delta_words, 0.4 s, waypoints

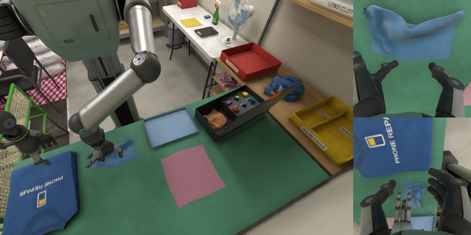R -551 643 281, 0 100 0, -36 0 93, 70, tips 0 -45 145, 23 42 147, 0 43 147, -23 43 147. L -322 751 305, -1 100 0, 97 1 25, 67, tips 0 46 145, 23 -102 130, 0 -39 147, -23 -103 129. Base. Camera 820, 0 81 59, 100 0 0

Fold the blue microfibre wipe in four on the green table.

R right 0 open 1t500500500m500501500r500501500 L left 2 down 15 near 9 tipaway 0 close 3t500498500i500500500m500503500r500500500 B500500500
